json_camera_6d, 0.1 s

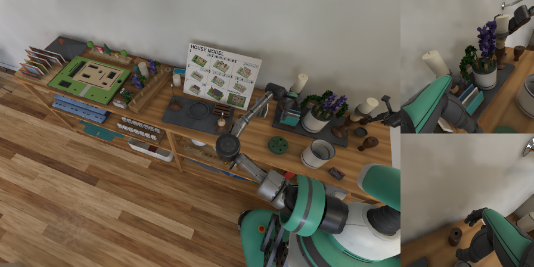R 942 -78 1103, -9 16 98, 95 -29 13, 62, tips 15 8 125, 24 85 125, 6 85 125, -10 40 66, -22 39 60. L 456 -112 1029, 28 68 68, -72 62 -32, 96, tips 15 12 123, 24 -106 124, 6 -106 125, -10 -41 66, -21 -39 60. Base. Camera 1815, -2 -49 -87
{"right": {"position": [0.942, -0.078, 1.103], "rotation": [-0.306, -0.944, 0.122, 0.948, -0.290, 0.134], "gripper": 0.062, "thumb": [0.015, 0.008, 0.125], "index": [0.024, 0.085, 0.125], "middle": [0.006, 0.085, 0.125], "ring": [-0.010, 0.040, 0.066], "little": [-0.022, 0.039, 0.060]}, "left": {"position": [0.456, -0.112, 1.029], "rotation": [0.641, 0.402, -0.654, -0.716, 0.619, -0.322], "gripper": 0.096, "thumb": [0.015, 0.012, 0.123], "index": [0.024, -0.106, 0.124], "middle": [0.006, -0.106, 0.125], "ring": [-0.010, -0.041, 0.066], "little": [-0.021, -0.039, 0.060]}, "base": [0.000, 0.000, 0.000]}

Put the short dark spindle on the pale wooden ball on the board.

{"right": {"position": [0.941, -0.077, 1.109], "rotation": [-0.306, -0.944, 0.122, 0.948, -0.290, 0.134], "gripper": 0.062, "thumb": [0.015, 0.008, 0.125], "index": [0.024, 0.085, 0.125], "middle": [0.006, 0.085, 0.125], "ring": [-0.010, 0.040, 0.066], "little": [-0.021, 0.039, 0.060]}, "left": {"position": [0.456, -0.112, 1.029], "rotation": [0.641, 0.402, -0.654, -0.716, 0.619, -0.322], "gripper": 0.096, "thumb": [0.015, 0.012, 0.123], "index": [0.024, -0.106, 0.124], "middle": [0.006, -0.106, 0.125], "ring": [-0.010, -0.040, 0.066], "little": [-0.021, -0.039, 0.059]}, "base": [0.000, 0.000, 0.000]}
